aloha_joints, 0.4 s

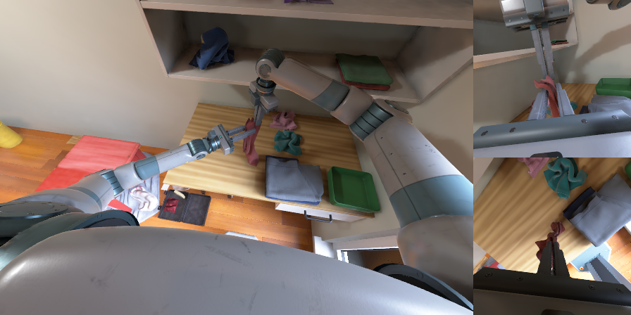R joints 74 13 -75 87 71 -97 122, 642 9 1126, 6 4 -100, -79 -62 -7, 4. L joints 26 39 -56 106 -150 0 -173, 621 34 1097, 61 -79 -3, -79 -60 -10, 20. Torso joints 933. Base. Head 10 58. Camera 124 13 1643, 52 9 -85, 17 -98 0
[0.446, 0.686, -0.977, 1.854, -2.623, 0.003, -3.015, 0.16, 1.286, 0.229, -1.306, 1.519, 1.235, -1.686, 2.127, 0.03, 0.933, 0.000, 0.000, 0.000, 0.174, 1.013]

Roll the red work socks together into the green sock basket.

[0.439, 0.701, -0.974, 1.868, -2.623, 0.009, -3.014, 0.09, 1.286, 0.228, -1.306, 1.519, 1.235, -1.686, 2.127, 0.02, 0.933, 0.000, 0.000, 0.000, 0.174, 1.013]
